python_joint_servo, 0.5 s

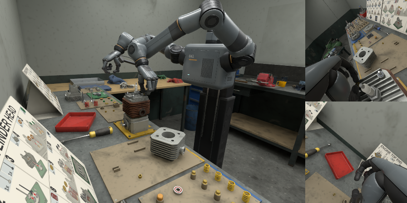R joints 61 109 -58 133 75 -58 58, 529 -327 237, 0 0 -100, 100 -10 0, 9, tips 17 28 107, 26 64 109, 6 43 74, -13 40 67. L joints 124 21 -109 90 121 -95 167, 513 -10 179, 0 0 -100, 1 -100 0, 0, tips 16 -35 107, 25 -55 109, 6 -45 63, -13 -42 57. Torso joints 668. Base. Camera 977 583 379, -62 -73 -29, -77 64 4
right.servo_j([1.073, 1.897, -1.009, 2.317, 1.311, -1.007, 1.008])
right.gripper.move(0.009)
right.move_thumb(0.017, 0.028, 0.107)
right.move_index(0.026, 0.064, 0.109)
right.move_middle(0.006, 0.043, 0.074)
right.move_ring(-0.013, 0.040, 0.067)
left.servo_j([2.169, 0.368, -1.907, 1.578, 2.107, -1.664, 2.912])
left.gripper.move(0.000)
left.move_thumb(0.016, -0.035, 0.107)
left.move_index(0.025, -0.055, 0.109)
left.move_middle(0.006, -0.045, 0.063)
left.move_ring(-0.013, -0.042, 0.057)
torso.move(0.668)
base.move(0.000, 0.000, 0.000)

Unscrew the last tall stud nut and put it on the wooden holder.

right.servo_j([1.072, 1.893, -1.010, 2.315, 1.308, -1.008, 1.009])
right.move_thumb(0.018, 0.027, 0.107)
right.move_ring(-0.013, 0.040, 0.066)
left.servo_j([2.227, 0.616, -1.975, 2.030, 1.570, -1.306, 2.411])
left.gripper.move(0.008)
left.move_thumb(0.017, -0.028, 0.107)
left.move_index(0.026, -0.062, 0.109)
left.move_middle(0.006, -0.045, 0.065)
left.move_ring(-0.014, -0.041, 0.059)
